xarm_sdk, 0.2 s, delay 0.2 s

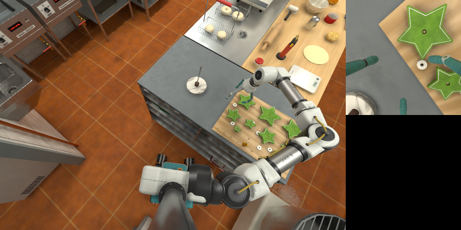R 601 -351 83, 10 13 -99, -99 9 -9, 115, tips 0 -64 199, 56 32 200, -55 31 200. Base. Camera 43 -2 1027, 36 5 -93, 14 -99 -1
arm.set_servo_cartesian([600.7, -351.2, 82.5, -174.6, 7.9, -94.5])
arm.set_gripper_position(557)
arm.move_thumb(0.0, -64.0, 199.4)
arm.move_index(55.5, 31.8, 199.8)
arm.move_middle(-54.9, 31.5, 200.0)
base.move(0.0, 0.0, 0.0)

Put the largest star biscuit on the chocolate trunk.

arm.set_servo_cartesian([578.4, -462.9, 84.6, -176.7, 4.0, -89.6])
arm.set_gripper_position(561)
arm.move_thumb(0.0, -64.7, 199.3)
arm.move_index(55.2, 31.7, 199.7)
arm.move_middle(-55.3, 31.7, 200.0)
base.move(0.0, 0.1, 0.0)
